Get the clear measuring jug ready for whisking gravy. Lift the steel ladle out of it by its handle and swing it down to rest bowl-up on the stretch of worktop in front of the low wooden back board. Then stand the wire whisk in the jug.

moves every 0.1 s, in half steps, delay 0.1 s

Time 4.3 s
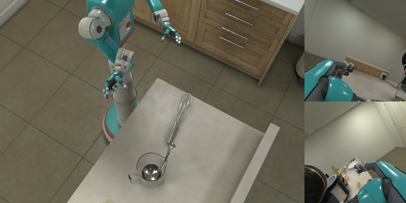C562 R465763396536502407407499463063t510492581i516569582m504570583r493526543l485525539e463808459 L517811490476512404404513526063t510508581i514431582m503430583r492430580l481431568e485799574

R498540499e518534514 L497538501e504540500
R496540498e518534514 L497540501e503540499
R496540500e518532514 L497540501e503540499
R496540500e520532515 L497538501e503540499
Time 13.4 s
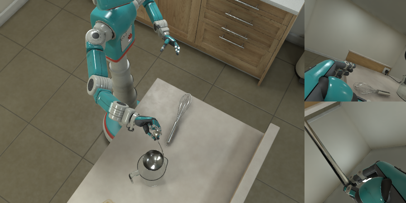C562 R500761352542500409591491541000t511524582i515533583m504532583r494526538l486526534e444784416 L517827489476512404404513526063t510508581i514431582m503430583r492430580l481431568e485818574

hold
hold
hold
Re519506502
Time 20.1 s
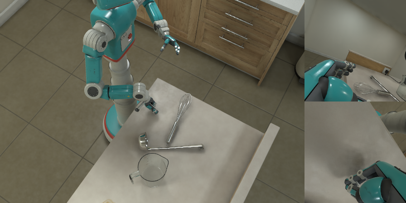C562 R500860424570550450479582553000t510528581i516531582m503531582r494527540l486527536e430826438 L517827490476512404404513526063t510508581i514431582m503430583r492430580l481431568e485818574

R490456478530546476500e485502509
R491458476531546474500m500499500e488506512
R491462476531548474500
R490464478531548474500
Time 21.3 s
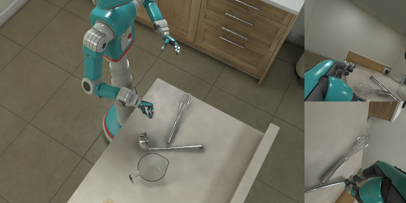C562 R493840408535563431581517556000t510528581i516531582m504531582r494527540l486527536e427831447 L517827490476512404404513526063t510508581i514431582m503430583r492430580l481431568e485818574

R489482476531546474500
R489486476531546474500t500502499
R489490476531548474500
R491492476533548475500
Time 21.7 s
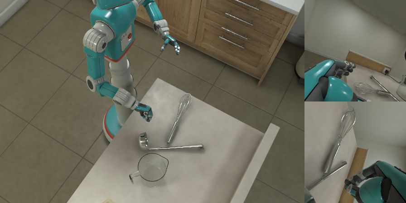C562 R491837403525573436596490526000t510527581i516531582m504531582r494527540l486527536e431833451 L517827490476512404404513526063t510508581i514431582m503430583r492430580l481431568e485818574

R491494475533546475500e521504507
R490498474530546476500e507500499
R488500473530548476500e505500498
R487500475531548474500e509500499
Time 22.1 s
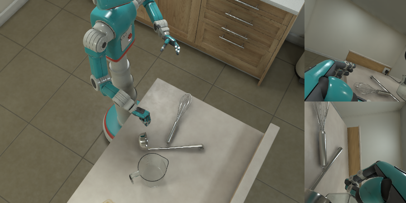C562 R489836397519583447595470487000t510527581i516531582m504531582r494527540l486527536e435834453 L517827490476512404404513526063t510508581i514431582m503430583r492430580l481431568e485818574

R487504475531546474500e508498497
R489508476528544475500e504498495
R490508478527540479500e508498497
R491508485520530485500e508498497
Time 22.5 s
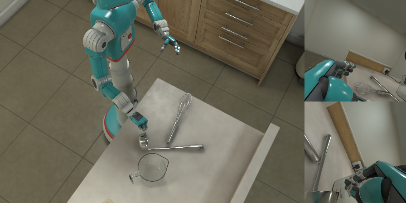C562 R487838392519590460577461450000t510527581i516531582m504531582r494527540l486527536e436834453 L517827490476512404404513526063t510508581i514431582m503430583r492430580l481431568e485818574

R493506491513520490500e500498496
R495504496507510494500e498500495
Ri499498499
hold
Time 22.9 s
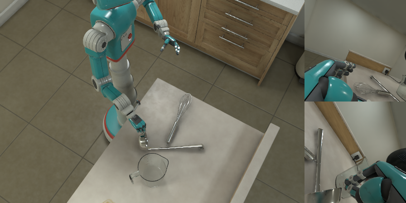C562 R486839390521592465567461437000t510527581i516531582m504531582r494527540l486527536e437834452 L517827490476512404404513526063t510508581i514431582m503430583r492430580l481431568e485818574

hold
Rt501501499i501503501
Rt513508497i504517504m500506503r500499503l500500501
Rt526517491i507539500m502532506r499501519l501499509
Rt529526482i505554488m501556497r497523537l497507526
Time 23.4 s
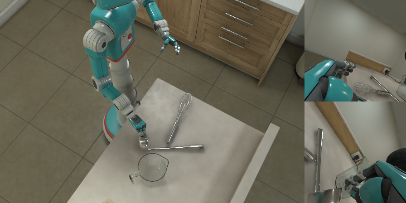C562 R486839390521592465567461437000t512527580i516534583m504531582r494527541l486527536e437834452 L517827490476512404404513526063t510508581i514431582m503430583r492430580l481431568e485818574

Rt519530475i501548481m498559486r495559529l490533531
Rt504527475i499529482m497539483r496565509l485552514
Rt499517482i497511490l489549495
Rt497510490i497503497m499505495l494524490
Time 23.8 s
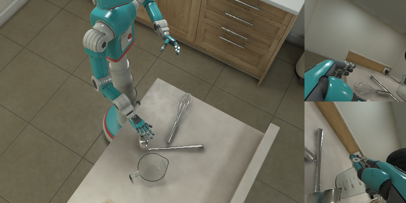C562 R486839390521592465567461437023t542558558i520590569m503594576r489574579l477553570e437834452 L517827490476512404404513526063t510508581i514431582m503430583r492430580l481431568e485818574

Rt498501501i494489509m500491505r500503498l500506495
Rt497490507i493468517m500458509r501475510l502489507
Rt490478509i494450515m501436491r503444501l508462507
Rt483470504i498452506m501445473r504440478l511450489
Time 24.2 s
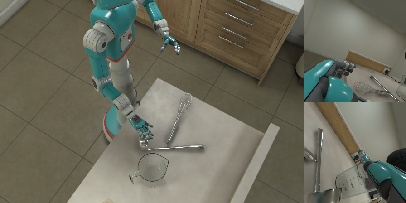C562 R486839390521592465567461437013t538567550i516586573m503592576r489591569l473577560e437834452 L517827490476512404404513526063t510508581i514431582m503430583r492430580l481431568e485818574

Rt481472498i500469499m503471470r504460467l509460474
Rt485480496i500486497m502493483l507482474
Ri500495498m500498494l503498486
Rt496496498i500499500m500500496r500499496
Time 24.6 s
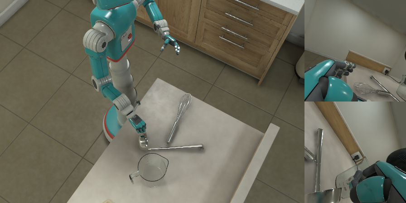C562 R486839390521592465567461437000t519534556i512534583m504529553r494527549l484525544e437834452 L517827490476512404404513526063t510508581i514431582m503430583r492430580l481431568e485818574

R497504501t498498499i500499500r500500497
R498514499t499499499
R496524498
R496528498
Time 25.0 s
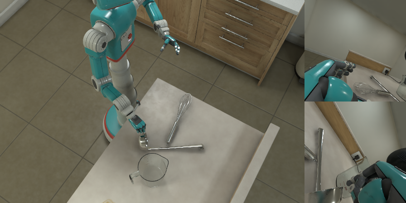C562 R486841390521591465567461437000t514529554i511532582m504529549r494526544l485526540e437834452 L517827490476512404404513526063t510508581i514431582m503430583r492430580l481431568e485818574

R498526499
R497522501
R496514498
R498504490
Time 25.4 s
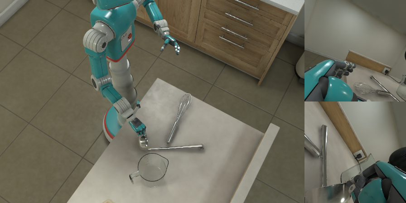C562 R486846389521592465567461437000t514529553i511532582m504529549r494526544l486526540e436834454 L517827490476512404404513526063t510508581i514431582m503430583r492430580l481431568e485818574

R498498484
R499496482
R499496482
R498498480i500502501
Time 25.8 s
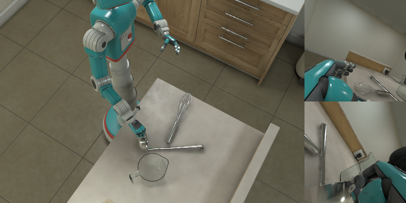C562 R486847387521591465567461437000t514529553i512531582m504529549r494526544l486526540e436833451 L517827490476512404404513526063t510508581i514431582m503430583r492430580l481431568e485818574

R497498481
R499500482i499502501
R499500482
R499500482
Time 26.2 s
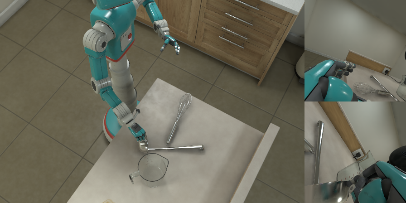C562 R486846383521591465567461437000t514529553i512531582m504529549r494526544l486526540e437832448 L517827490476512404404513526063t510508581i514431582m503430583r492430580l481431568e485818574

R499500482
R498500484
R498500488
R498498495
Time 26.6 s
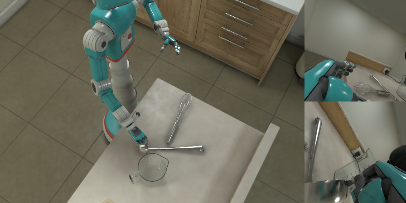C562 R486846379520592465567461437000t514529553i511532582m504529549r494526544l486526540e437831445 L517827490476512404404513526063t510508581i514431582m503430583r492430580l481431568e485818574

hold
hold
Ri500499500
hold
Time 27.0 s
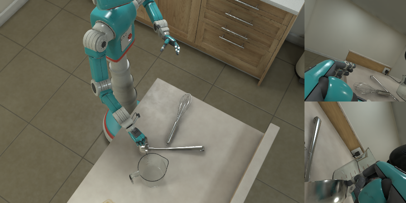C562 R486846378521592465567461437000t514529553i511533582m504529549r494526544l486526540e437830444 L517827490476512404404513526063t510508581i514431582m503430583r492430580l481431568e485818574

R498498504
R499496506
R498492506
R498490504
R498488504
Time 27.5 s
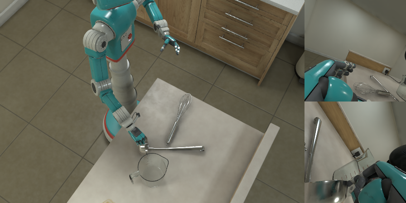C562 R486846378520592465567461437000t514529553i511532582m504529549r494526544l486526540e437830445 L517827490476512404404513526063t510508581i514431582m503430583r492430580l481431568e485818574

R500486504
R508476508500498500500
R520468515503494499500
R543470532506486501500
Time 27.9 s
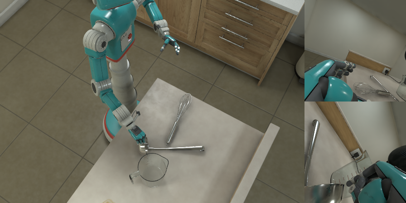C562 R486842379521592466568461438000t514529553i511532582m504529549r494526544l486526540e438830444 L517827490476512404404513526063t510508581i514431582m503430583r492430580l481431568e485818574

R566480548508478501500
R581496561511472500500
R586510568511470500500
R579526564511472500500
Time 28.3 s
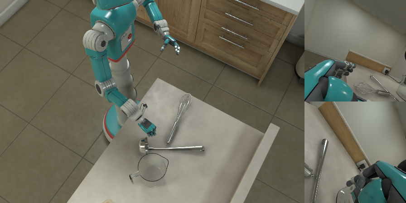C562 R497838386524593473575464444000t514529553i511532582m504529549r494526544l486526540e443829443 L517827490476512404404513526063t510508581i514431582m503430583r492430580l481431568e485818574

R566540554509478499500
R546538539506484501500
R528528525504490500500
R512516512503494499500
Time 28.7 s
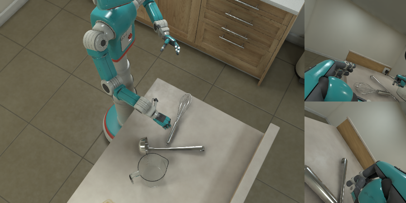C562 R514846400527595485585469457000t514529553i511532582m504529549r494526544l486526540e450829446 L517827490476512404404513526063t510508581i514431582m503430583r492430580l481431568e485818574

hold
hold
hold
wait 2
Rt500500504i500505501m500500501
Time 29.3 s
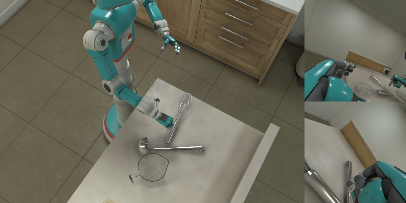C562 R516848401528595487586469459000t514529553i511532582m504529549r494526544l486526540e451829446 L517827490476512404404513526063t510508581i514431582m503430583r492430580l481431568e485818574

Rt499496518i500513503m499500512r500499507l500499502
Rt497481528i500527502m499513526r499505523l500499515
Rt497469524i501533499m499535530r497527535l498514530
Rt497467512i503525498m499536521r498539529l496537527
Rt499479502i501514497r499536514l495542514
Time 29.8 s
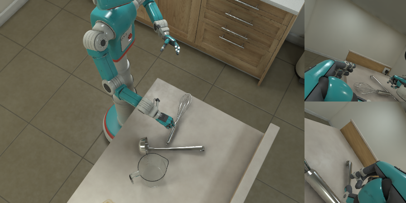C562 R516848401528595487586469459022t511515579i511554585m503539574r493530567l486525555e451829446 L517827490476512404404513526063t510508581i514431582m503430583r492430580l481431568e485818574

Rt499490499i502508498m500512501r500523502l498528501
Rt500496499m500507500l500512496
Rr500505499l501505497
Rl500504498
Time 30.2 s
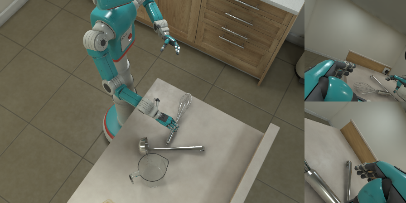C562 R516848401528595487586469459063t510494581i514569582m503567583r492568581l481565570e451829446 L517827490476512404404513526063t510508581i514431582m503430583r492430580l481431568e485818574

Rt500505501i500496501m500495500r500497500l500496502
R500512500t500508501i500495501r500495500
R503528499500498500500t500508501i500494500m500495500r500495500l500496502
R505544498t500506500i500495500m500495500r500496500l500496502
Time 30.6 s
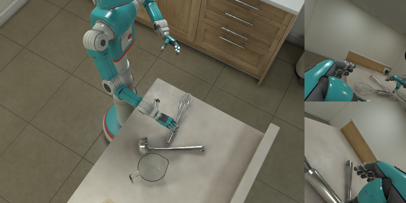C562 R516849401528595487586469459060t510496582i514566583m503565583r492567580l482563570e451829446 L517827490476512404404513526063t510508581i514431582m503430583r492430580l481431568e485818574

R506554496499498502500t500505500i500496500m500495500r500495500l500495501
R506552496t499505500i500495500m500495500r500495500
R508544497500498500500t500505500i500495500m500495500r500495500l500494500
R507532499t500505500i500496500m500495500r500495500l500495500
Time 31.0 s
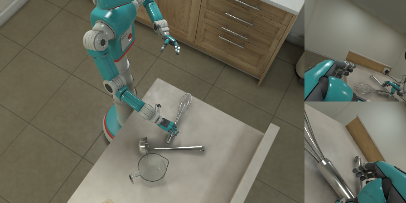C562 R518861400528595487587470461045t510504582i514559583m503559583r492560580l482557572e453828445 L517827490476512404404513526063t510508581i514431582m503430583r492430580l481431568e485818574

R503522499t500504500i500495500m500495500r500495500l500495500
R500510500t500504500i500495500m500495500r500495500l500495500
R500504500t500504500i500495500m500495500r500495500l500495500
Rt500504500i500495500m500495500r500495500l500495500
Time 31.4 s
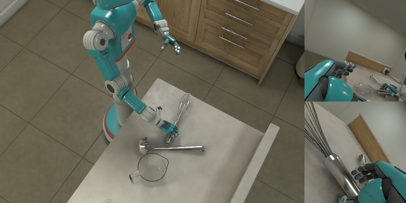C562 R519865400528595487587469461034t510509582i514553583m503553583r492554580l482550572e455826444 L517827490476512404404513526063t510508581i514431582m503430583r492430580l481431568e485818574

Rt500504500i500495500m500495500r500495500l500495500
R499504502t500504500i500495500m500495500r500495500l500495500
Rt500504500i500495500m500495500r500495500l500495500
Rt500504500i500495500m500495500r500495500l500495500
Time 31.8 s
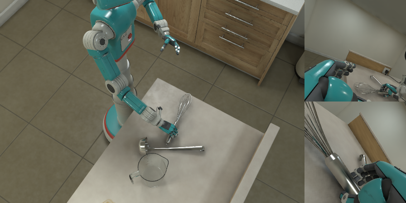C562 R520865400528595487587470461023t510514582i514548583m503547583r492548580l482544572e455826444 L517827490476512404404513526063t510508581i514431582m503430583r492430580l481431568e485818574

R497502501t500503500i500495500m500495500r500495500l500495500
Rt500503500i500494500m500495500r500495500l500495500
Rt500498500i500494500m500495500r500495500l501500500
R492502508508498506500i500494500m500501500r500494500
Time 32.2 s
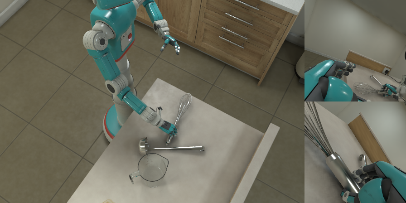C562 R520865400528595487587469461016t510516582i514542583m503542583r492543581l481540572e455826444 L517827490476512404404513526063t510508581i514431582m503430583r492430580l481431568e485818574

R487504514516498513500t501517495i499491497m500496498r500496499l501498500
R484504517521498518500t504533483i499483491m500491495r501495498l500498499
R483504519523498518500t508541468i499475483m501486492r501492497l500497499
R483500519521500518500t507535471m501489494l500497499
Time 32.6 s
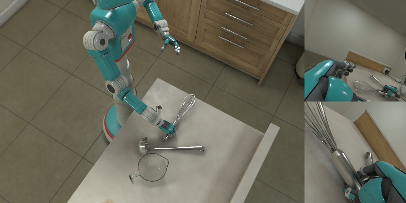C562 R518866402518598499590483460000t511531577i513535581m503536580r492538580l482539572e455826443 L517827490476512404404513526063t510508581i514431582m503430583r492430580l481431568e485818574

R484498517519500517500t505522482i499477484m501492496
R488496512512498512500t506517487m501492497r500497499
R493496506507498505500t505516488i498481488l500499500
R497498501t506518486i499486492m501492497l500498500
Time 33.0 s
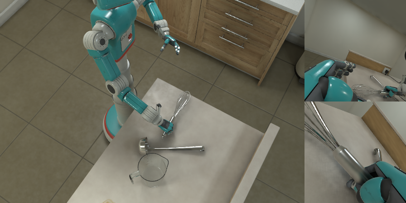C562 R515866406508599511591497459000t509538574i513526576m502531578r492531578l482537571e456825443 L517827490476512404404513526063t510508581i514431582m503430583r492430580l481431568e485818574

Rt506516488i499490495m501494498r500499500l500497499
R499490502t506515489i499489493l501497499
R499484502t505514490i499486490m501493496l501497499
R497486501i498484489r500499500
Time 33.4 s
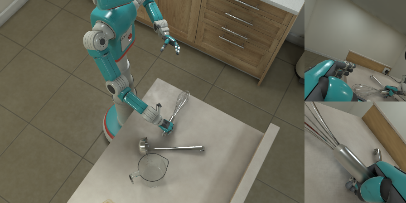C562 R515865406508599511591497459000t510541573i513526578m503529579r492530578l482534571e456825442 L517827490476512404404513526063t510508581i514431582m503430583r492430580l481431568e485818574

Rl500499500
Rr500499500l499499500
Ri498484488m501494497r500499500l499498500
Ri499490493m500499496r501497495l501497497
Ri500503500m501494492r502491492l503493494
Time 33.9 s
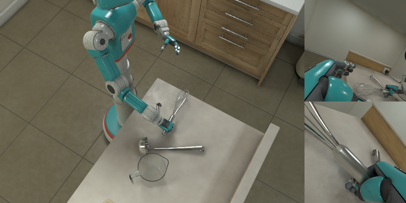C562 R515864405508599511591497459000t509541574i513525579m503527578r492529578l482532570e455825442 L517827490476512404404513526063t510508581i514431582m503430583r492430580l481431568e485818574

Rm500490489r502487488l503495495
Rt504512491i500499498m500489487r501489487l501498498
Rt504509494i499495496m500492488l498500501
Ri499494495m500494489r500498492l498501502
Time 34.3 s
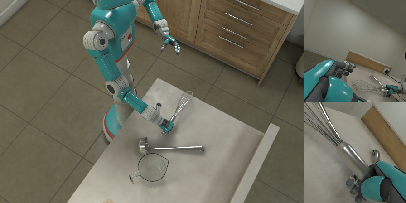C562 R515864405508599511591497459000t510545572i514530580m503523572r494517566l485528566e455825442 L517827490476512404404513526063t510508581i514431582m503430583r492430580l481431568e485818574

Rt503508494i499496496m500496490r500500493
Ri498498497m500497490r501500493l499499500
hold
Ri499499499m500498491r500501494l501499499
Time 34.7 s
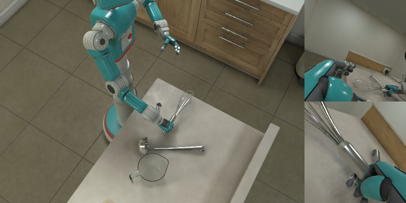C562 R515864405508599511591497459000t511546571i514529577m504520563r495515556l483529568e455825442 L517827490476512404404513526063t510508581i514431582m503430583r492430580l481431568e485818574

Rt503505497i500500499m500497490r500502494
Rt503504497i500501498m500497489r499502494
Rt502503498m500497489r499502494
R497496501t502501499m500497489r499503494
